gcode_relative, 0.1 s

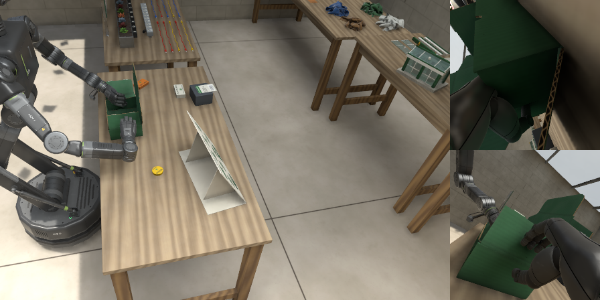R 462 -154 106, -7 78 -63, 1 63 78, 44, tips 15 17 124, 21 75 125, 4 76 125, -13 77 122, -28 79 109. L 473 129 52, 89 10 -44, -11 99 0, 0, tips 18 -37 107, 19 -51 108, 6 -45 62, -10 -43 56, -22 -41 51. Base. Camera 597 -1570 1324, 20 69 -70, 98 -19 9

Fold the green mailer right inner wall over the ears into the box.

T1 G91 G1 X-1.6 Y11.5 Z-3.9 A-3.1 B-0.2 C1.5 S44.1
T2 G91 G1 X0.3 Y0.4 Z-0.3
